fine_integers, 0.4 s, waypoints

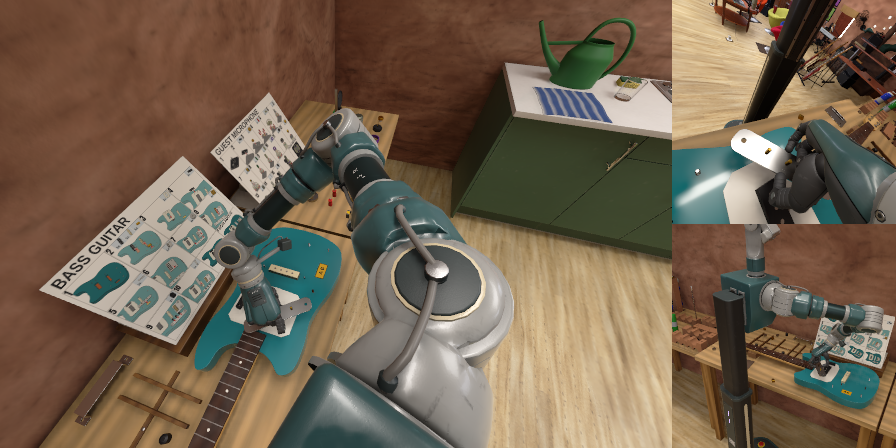R 325 -160 108, -8 -11 -99, -80 60 0, 20, tips 17 23 107, 17 70 108, 6 45 63, -10 43 56, -22 42 51. Base. Head -57 53. Camera 94 -67 769, 33 -51 -80, -84 -54 0
32507,-15977,10846,13475,-26991,858,1962,1680,2289,10696,1715,6987,10793,607,4515,6251,-988,4274,5610,-2226,4226,5108,0,0,0,-9992,9211

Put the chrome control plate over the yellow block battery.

31966,-24951,10408,19145,-23508,1309,461,1825,3498,10274,1881,5904,10390,605,4517,6242,-1001,4299,5662,-2195,4231,5104,3,-3,3,-9975,9204
